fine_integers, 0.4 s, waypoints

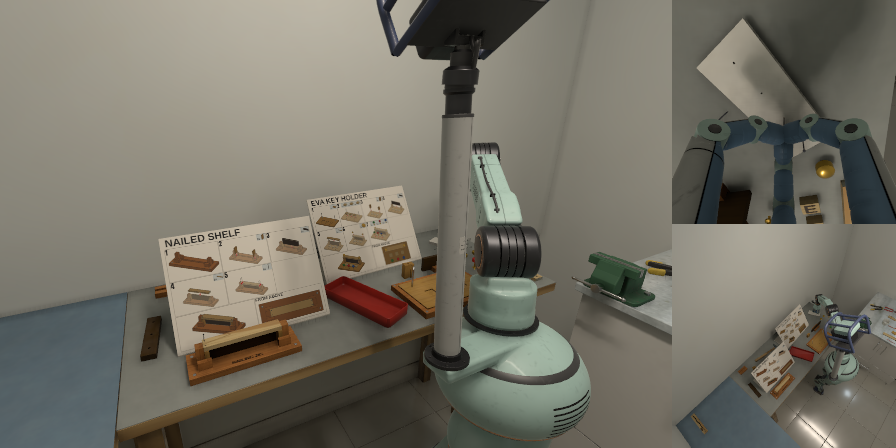R 528 -381 34, 0 0 -100, -70 -72 -1, 0, tips 0 -6 131, 6 2 132, -6 3 132. Base. Camera -523 680 634, 84 -41 -35, -44 -90 0
52838,-38105,3400,-29071,11784,-29,0,0,-622,13116,590,193,13155,-575,278,13150,0,0,0

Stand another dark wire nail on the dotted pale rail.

52826,-38088,6502,-29068,11786,-13,0,0,278,12416,-810,-507,11955,825,-422,11950,-3,-8,0
